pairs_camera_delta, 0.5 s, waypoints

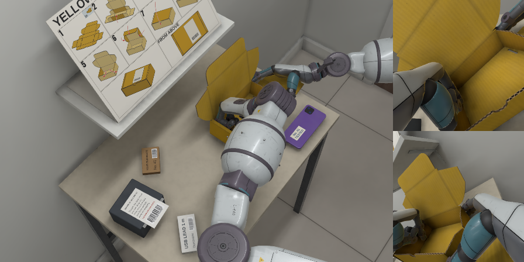R 228 -108 1585, -60 79 -6, -75 -54 38, 119, tips 24 -14 151, 30 137 149, 7 137 152. L 104 3 1507, -16 70 70, 75 54 -37, 0, tips 30 -54 100, 26 -61 154, 8 -54 93. Base. Camera 1338, -5 -53 -85

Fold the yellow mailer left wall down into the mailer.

R: position x=+3 y=-3 z=+3 rotation rx=+0.1 ry=+0.4 rz=+0.2 grip=-4 thumb thumb_x=-4 thumb_y=+21 thumb_z=+3 index index_x=+0 index_y=-11 index_z=+4 middle middle_x=-1 middle_y=-8 middle_z=+1 | L: position x=-7 y=+6 z=-4 rotation rx=+9.2 ry=+6.0 rz=-5.3 thumb thumb_x=-1 thumb_y=-1 thumb_z=+0 index index_x=-1 index_y=-4 index_z=+0 middle middle_x=+0 middle_y=+0 middle_z=+1 | base forward=+0 left=+0 turn_left=+0.0
